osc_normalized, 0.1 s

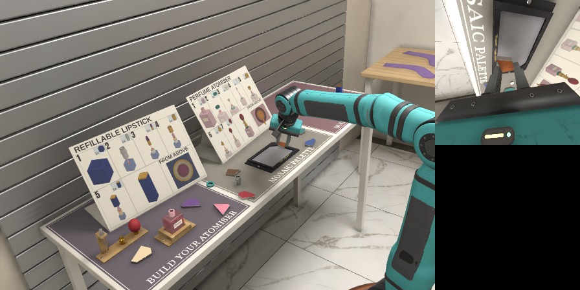R 543 -304 962, 26 -31 -91, 96 18 21, 27. Camera 41 966 1701, 47 -75 -47, -87 -48 -10

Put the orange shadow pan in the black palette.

[0.000, -0.078, -0.029, -0.034, 0.076, -0.128, 0.66]
